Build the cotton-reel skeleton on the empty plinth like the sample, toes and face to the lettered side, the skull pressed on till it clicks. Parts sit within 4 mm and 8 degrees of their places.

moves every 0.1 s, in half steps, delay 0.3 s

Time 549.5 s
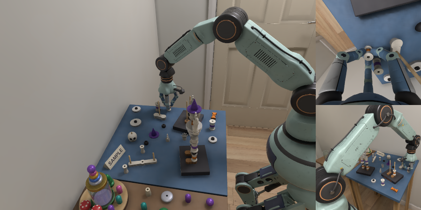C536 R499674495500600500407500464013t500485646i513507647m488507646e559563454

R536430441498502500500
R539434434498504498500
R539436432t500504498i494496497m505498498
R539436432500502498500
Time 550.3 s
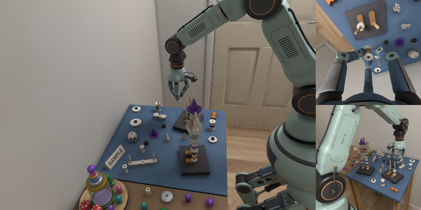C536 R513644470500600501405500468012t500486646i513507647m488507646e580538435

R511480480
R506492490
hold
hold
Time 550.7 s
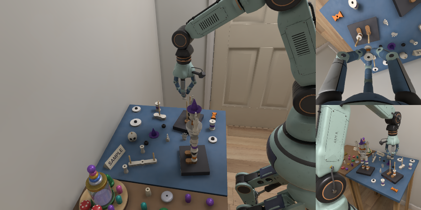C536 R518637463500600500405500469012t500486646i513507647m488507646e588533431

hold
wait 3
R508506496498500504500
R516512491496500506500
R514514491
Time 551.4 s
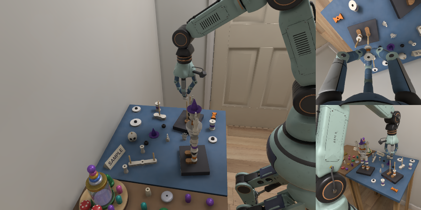C536 R518636462500600500405500469012t500486646i513507647m488507646e588533430

R504516496
R500522500
R500526500
R500540500
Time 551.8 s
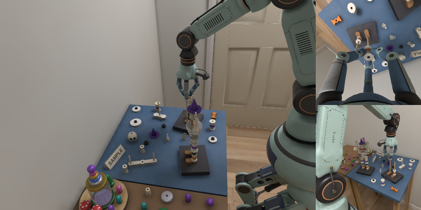C536 R520639461498600498405497469012t500486646i513507647m488507646e589532430

R500554500
R500562500
R498562500
R500562500
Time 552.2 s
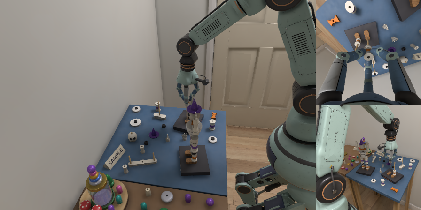C536 R520648461498600498405497469012t500486646i513507647m488507646e585535432

R500560500
R500554500
R500544500
R500526500
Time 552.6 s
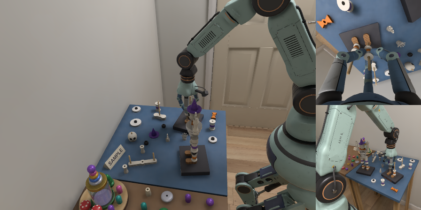C536 R520662461498600498405497469012t500486646i513507647m488507646e578539435

R500512500
R500506500
R500502500
hold
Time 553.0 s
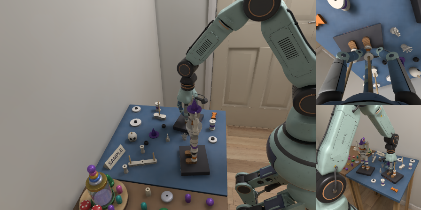C536 R520668461498600498405497469012t500486646i513507647m488507646e575541437

hold
Rt500503499i495497498m504498499
Rt500501499i498499499m501499499
Rt500499500i501501500m499501500
Rt500497500i503502500m497502500
Rt500495500i504503500m496503500
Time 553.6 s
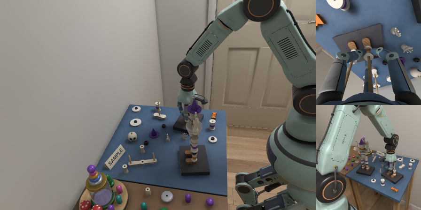C536 R520669461498600498405497469013t500486646i513507647m488507647e575542437

Rt500490500i509505500m492505500
Rt500493500i507504500m493504500
hold
hold
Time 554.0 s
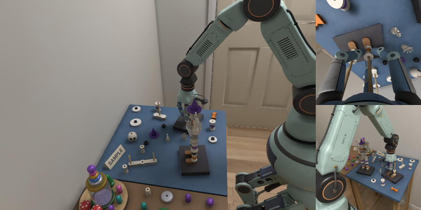C536 R520669461498600498405497469020t500482646i516509647m485509647e575542437

hold
hold
hold
Ri499500500
hold
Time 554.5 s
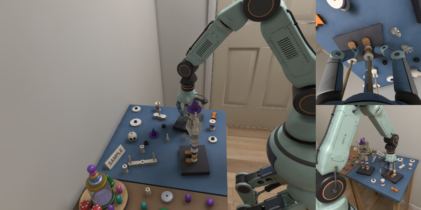C536 R520669461498600498405497469033t500476646i521513647m479513647e575542437

hold
R500482500
R500460500
R500430500
R500406500
R498400500
R490410500
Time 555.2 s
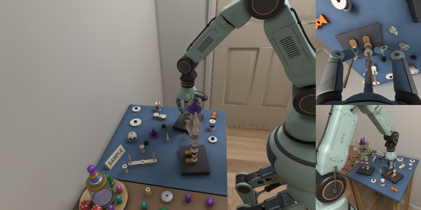C536 R520660461497600498405497469033t500476646i521513647m478513647e579538434

R466444501
R440478500500498498500
R422522501502496498500
R418558501502496498500
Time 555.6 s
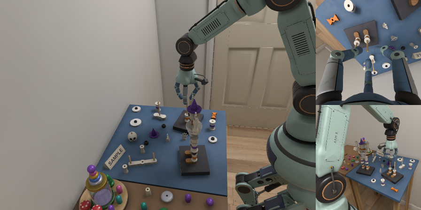C536 R517642461497600499405497469033t500476646i521513647m478513647e586534431

R430582501500496498500
R442594500
R452592500502498502500
R462580502502498502500
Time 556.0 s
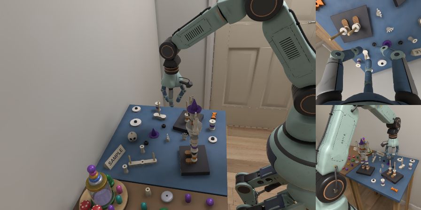C536 R501651462500600499406500466033t500476646i521513647m478513647e571544436

R472558501
R482536501
R494516498500500500500
R498504500
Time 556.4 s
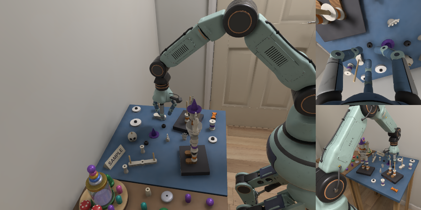C536 R492668462500600500406500465033t500476646i521513647m478513647e559555438

R500500500
hold
hold
R500516500
R500534500502498500500
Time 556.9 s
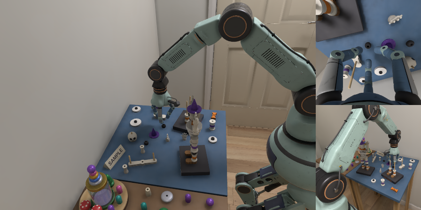C536 R491670462500600500406500465033t500476646i521513647m478513647e557557439

R500548500
R500550500
R500540502
R500524502
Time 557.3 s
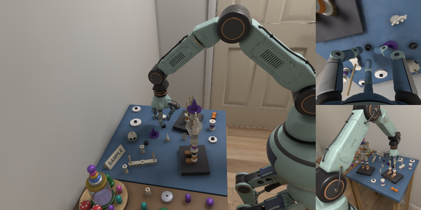C536 R491677462500600500407500464033t500476646i521513647m478513647e555559439

R500512500
hold
Rt500504500i496497500m504497500
hold
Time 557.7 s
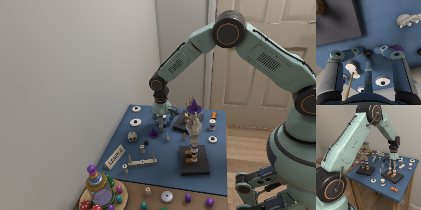C536 R491682462500600500407500464033t500476646i521512647m478512647e553562440

Rt500504500i496497500m505498500
Rt500504500i496498500m505498500
Rt500504500i496498500m505498500
Rt500504500i496498500m504497500
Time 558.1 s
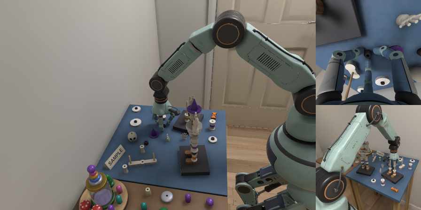C536 R491682462500600500407500464025t500480646i518510647m482510647e553562440

Rt500504500i496498500m504497500
Rt500499500i498499500m505497500
Rt500502499i496498498m504498498
Rt500504498i494497497m506497497
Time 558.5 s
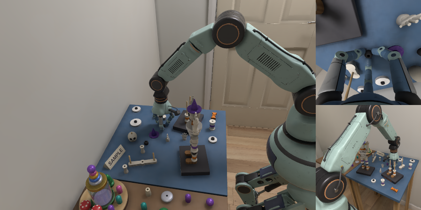C536 R491682462500600500407500464018t500483647i515509647m485508647e553562440

Rm504497497
Ri495497498
hold
Ri496497498
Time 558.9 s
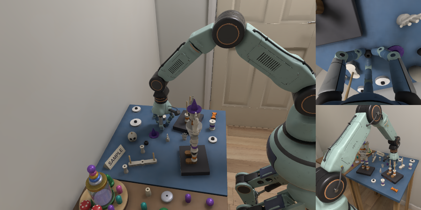C536 R491682462500600501407500464016t500483646i514508646m487508646e553562440

hold
R500500500
R500486500
R502468500
R506438502
R512414504500498500500
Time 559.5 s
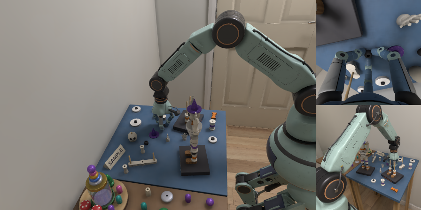C536 R491682462500600500407500464016t500484646i514508646m486508646e553562440

R524404507500496500500
R538406510500494498500
R551410514500490498500i496496498
R561418516500488498500
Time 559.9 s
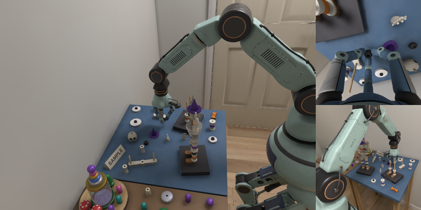C536 R493667462500600501407500463016t500483646i514508646m486508646e561552438

R573430519500486498500
R581446523500486500500
R579466521500486500500
R571482519500486498500
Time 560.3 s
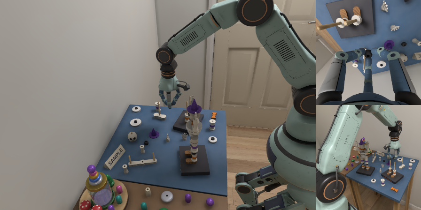C536 R505648465500600501410500456016t500483646i514508646m486508646e576540435

R551494514500490498500
R530500509500494498500
R514502503
hold
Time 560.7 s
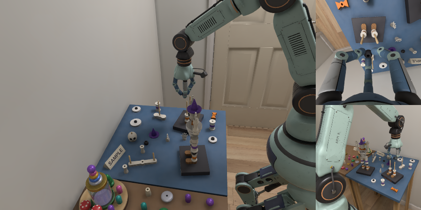C536 R521642470499600501415500447016t500483646i514508646m486508646e587534433

R500500500
hold
hold
hold
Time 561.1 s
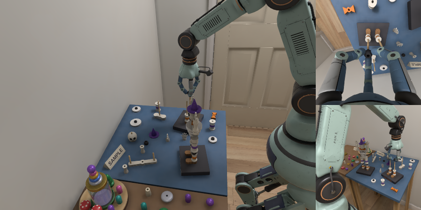C536 R524642470500600501416500446016t500483646i514508646m486508646e588534433

hold
R502508500500500498500
R506514500500500496500
R504516500500500496500
R500518500
R500532500
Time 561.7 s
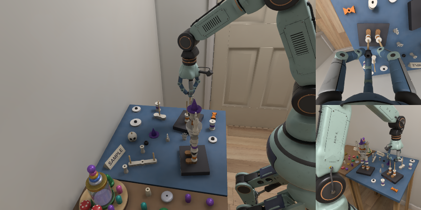C536 R524643470502600500416502446016t500483646i514508646m486508646e587534433

R500546500
R500556500
R500560500t500505498i497496498m503498499
R500554500
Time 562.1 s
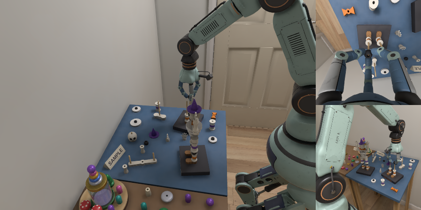C536 R525650470503600500416502446016t500483646i514508646m486508646e584536435

R500544500
R500528500
R500514500
R500504500
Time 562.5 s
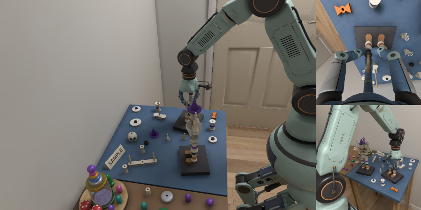C536 R525662470503600500416502446016t500484646i515508646m486508647e578540438

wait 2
Rt500502499i498498499m501499499
Rt500499500i499500500m501500500
Rt500498500i502501500m498501500
Rt500496500i504502500m496502500
Rt500494500i506503500m493504500
Ri505503500
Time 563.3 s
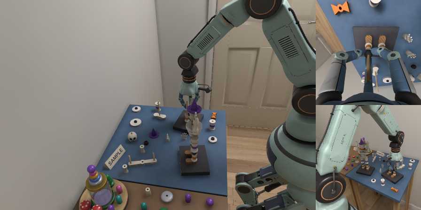C536 R525664470502600500416502446018t500482646i515508647m486508647e577540438

Ri503502500
hold
Ri500501500
hold
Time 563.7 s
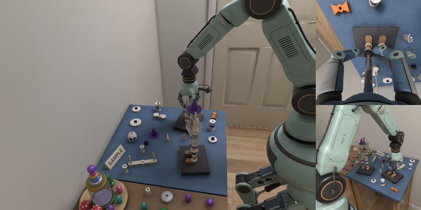C536 R525664470502600500416502446031t500476646i521511646m479512647e577540439

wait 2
R500486500
R500466498
R500438498
R498418498500502500500t500499500i501501500m499500500
R486418491500508500500
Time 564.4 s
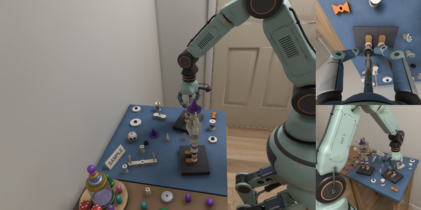C536 R524660470502600500416502446032t500476646i521512646m479512647e579539437

R469434479500516500500
R453462468500524500500
R440490460500530500500
R434504457500534500500
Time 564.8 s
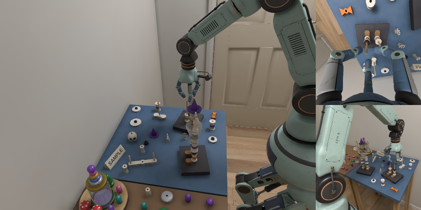C536 R521644468502600501413502451033t500475646i521512646m478512647e585535433

R434508457500536502500
R436516457500536502500
R434524457498534502500
R434532457498534502500
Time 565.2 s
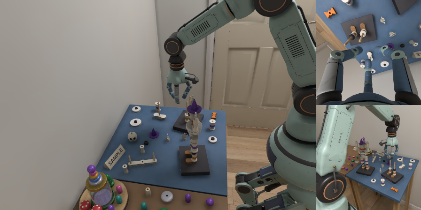C536 R507643459502600501403502474034t500475646i522513646m478512647e578538432

R434538457500536502500
R434546455500536502500
R434554455500534502500
R436560457500534502500
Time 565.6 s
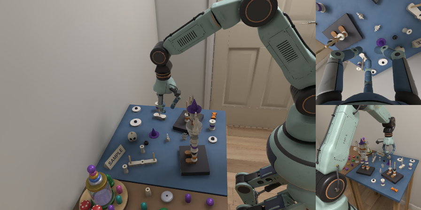C536 R493649450502600500400502501034t500475646i522513646m478512647e567546431

R436564457500534502500
R442558460500530502500
R453548468500526502500
R467534477500518504500
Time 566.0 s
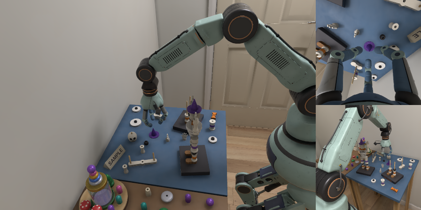C536 R479662440502600500404501527034t500475646i522513646m478512647e553558429

R479522487500510502500
R492510494500506502500
hold
R500498500
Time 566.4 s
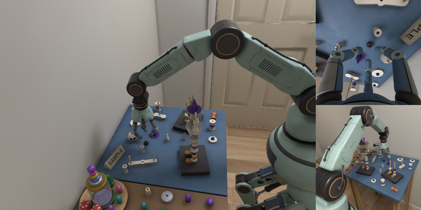C536 R471670435501600501408500540034t500475646i522513646m478512647e547567427

hold
hold
R500516502
R500532502
R500544502
